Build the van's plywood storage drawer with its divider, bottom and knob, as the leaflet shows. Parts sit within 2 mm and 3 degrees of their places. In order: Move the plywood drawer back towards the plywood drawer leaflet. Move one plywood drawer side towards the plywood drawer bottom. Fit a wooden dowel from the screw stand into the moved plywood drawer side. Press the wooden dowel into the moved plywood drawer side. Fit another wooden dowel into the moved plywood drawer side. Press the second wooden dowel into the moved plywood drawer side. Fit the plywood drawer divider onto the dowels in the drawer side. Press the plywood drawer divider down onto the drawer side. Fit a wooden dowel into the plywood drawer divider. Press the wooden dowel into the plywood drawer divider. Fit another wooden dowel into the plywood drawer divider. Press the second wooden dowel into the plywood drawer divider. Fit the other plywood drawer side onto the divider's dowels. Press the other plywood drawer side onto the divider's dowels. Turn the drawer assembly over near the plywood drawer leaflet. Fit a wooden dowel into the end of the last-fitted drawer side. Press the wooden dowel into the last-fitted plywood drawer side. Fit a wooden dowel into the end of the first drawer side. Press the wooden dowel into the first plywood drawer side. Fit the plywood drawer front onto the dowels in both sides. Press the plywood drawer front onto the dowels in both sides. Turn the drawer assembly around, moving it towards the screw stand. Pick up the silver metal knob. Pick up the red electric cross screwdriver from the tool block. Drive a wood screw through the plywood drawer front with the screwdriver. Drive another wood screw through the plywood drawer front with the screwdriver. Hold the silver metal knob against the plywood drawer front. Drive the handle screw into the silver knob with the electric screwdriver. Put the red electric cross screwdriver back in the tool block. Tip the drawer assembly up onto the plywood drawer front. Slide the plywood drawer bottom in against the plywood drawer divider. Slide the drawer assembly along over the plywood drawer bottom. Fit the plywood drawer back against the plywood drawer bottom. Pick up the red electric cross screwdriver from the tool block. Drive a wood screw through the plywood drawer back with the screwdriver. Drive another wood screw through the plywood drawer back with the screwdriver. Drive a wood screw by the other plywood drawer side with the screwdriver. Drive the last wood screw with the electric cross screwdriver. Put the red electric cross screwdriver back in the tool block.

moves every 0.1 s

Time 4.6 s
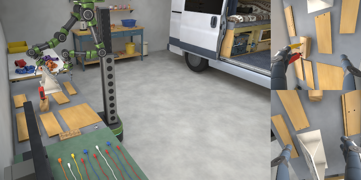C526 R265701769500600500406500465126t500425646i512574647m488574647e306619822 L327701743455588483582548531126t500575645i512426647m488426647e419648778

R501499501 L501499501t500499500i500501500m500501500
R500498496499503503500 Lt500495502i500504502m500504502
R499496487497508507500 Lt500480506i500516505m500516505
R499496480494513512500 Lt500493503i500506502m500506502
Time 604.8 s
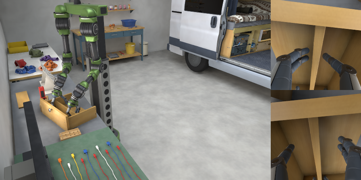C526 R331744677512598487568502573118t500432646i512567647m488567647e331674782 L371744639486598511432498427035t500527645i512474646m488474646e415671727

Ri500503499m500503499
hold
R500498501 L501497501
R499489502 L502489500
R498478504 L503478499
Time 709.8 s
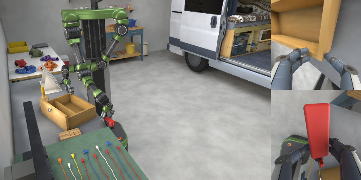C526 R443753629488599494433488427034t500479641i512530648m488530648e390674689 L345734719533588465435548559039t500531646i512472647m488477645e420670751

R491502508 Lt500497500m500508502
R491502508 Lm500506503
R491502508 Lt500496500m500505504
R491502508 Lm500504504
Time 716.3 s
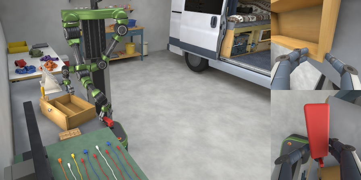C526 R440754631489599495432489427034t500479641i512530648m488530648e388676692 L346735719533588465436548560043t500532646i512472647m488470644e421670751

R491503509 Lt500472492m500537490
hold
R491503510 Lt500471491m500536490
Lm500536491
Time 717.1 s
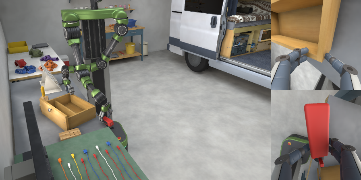C526 R439754632489599495432489427034t500479641i512530648m488530648e387676692 L345735719533588465436548559043t500531646i512472647m488470645e420670751

hold
hold
R489504511 Lt500471490
Lt500471490m500535492
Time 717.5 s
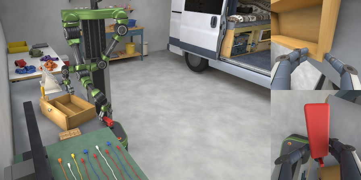C526 R439754632490599495432489427034t500479641i512530648m488530648e387677693 L345735719533587465436548559042t500530646i512472647m488470646e420670751

hold
R489504511
hold
R489503511
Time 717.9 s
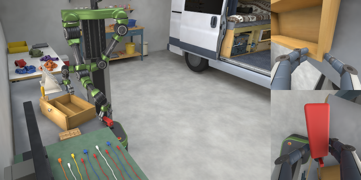C526 R439754632490599495432489427034t500479641i512530648m488530648e387677693 L345735719533588465436548559041t500529645i512472647m488470647e420670751

R489503512
hold
R489504512 Lm500535490
hold
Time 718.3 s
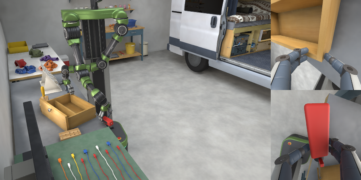C526 R439753632490599494432489427034t500479641i512530648m488530648e386677693 L345735719533588465435548559041t500529645i512472647m488470647e420670751

hold
R489504511
Lt500473491
hold
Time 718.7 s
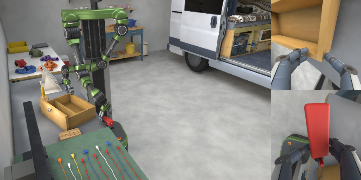C526 R439753632490599495432489427034t500479641i512530648m488530648e386677694 L345735719533588465435548559041t500529645i512472647m488470647e420670751

Lm500536489
hold
hold
Lt500473492
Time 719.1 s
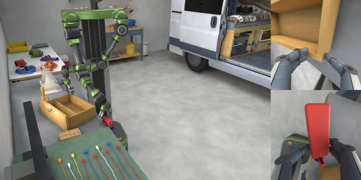C526 R438754633490599495432490427034t500479641i512530648m488530648e386677694 L345735719533588465435548560041t500529645i512472647m488470647e420670751

R491504509
R493504507
R495504506
Lm500537488
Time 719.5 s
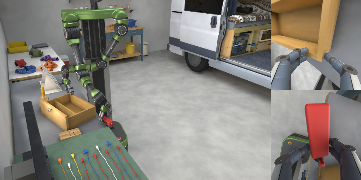C526 R439754632490599496432490427034t500479641i512530648m488530648e387677693 L345735719533588465436548560041t500529645i512472647m488470647e421670751

R494503506
R493503507
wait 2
R492502508
Lm500537487
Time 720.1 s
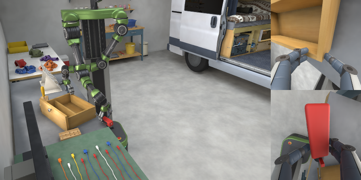C526 R439754632490599496432490427034t500479641i512530648m488530648e387677693 L345735719533588465435548560041t500529645i512472647m488470647e421670751

hold
R492503508
R491503509
Lm500538487
hold
R491503509
R490503510
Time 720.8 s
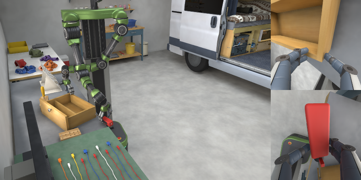C526 R439754632490599495432490427034t500479641i512530648m488530648e387677693 L345735719533588465435548560041t500530645i512472647m488470647e421670751

hold
hold
hold
Lt500473492m500538486
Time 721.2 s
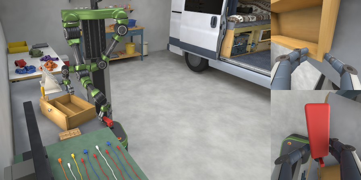C526 R438754632490599495432489427034t500479641i512530648m488530648e386677694 L345735719532588465435548560041t500530646i512472647m488470647e421670751

hold
hold
R492503508 L510515495
R493503507
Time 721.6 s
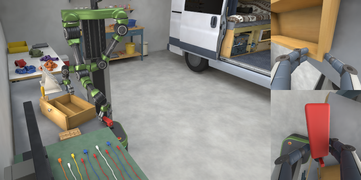C526 R438754632490599495432490427034t500479641i512530648m488530648e386677693 L345735719532588465435547560042t500530646i512472647m488470646e421670751

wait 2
L510515495
R492503508
R491502509
hold
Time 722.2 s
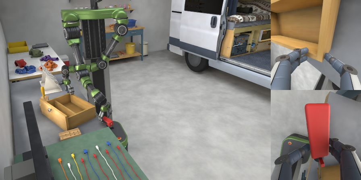C526 R438754632490599495432490427034t500479641i512530648m488530648e387677693 L345735719532588465435547560042t500530646i512472647m488470646e421670751

R491503509
hold
R490504510
Lt500472491
R490503510
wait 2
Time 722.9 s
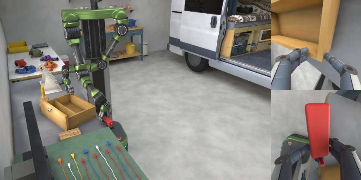C526 R438754632490599495432490427034t500479641i512530648m488530648e386677693 L345735719532588465435547560042t500530646i512472647m488470646e421670751

hold
R490504511
hold
R489504511
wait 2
R493503507 L507515498
R497502504 L504515501
R500501501 L501514503m500538487
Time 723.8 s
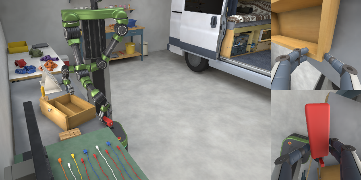C526 R439754632489599496432490427034t500479641i512530648m488530648e387677693 L345735719533588465435548560041t500528645i512472647m488469646e420670751

R504499497 L500512504
R507498494 L501507504
R511498491 L502503503t500480492m500543485
R515498493 L503499502t500485494
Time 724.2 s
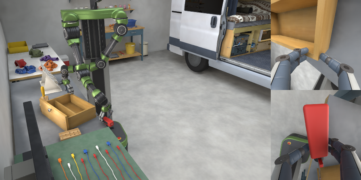C526 R440754631487599496432488427034t500478642i512530648m488530648e389675690 L343735721534587465436549559028t500517643i512472647m488470647e419669751

R516499498 L503498501t500490496m500538485
R512499501 L503500501t500493497
L503502500t500495499m500519492
Lt500497500m500507498
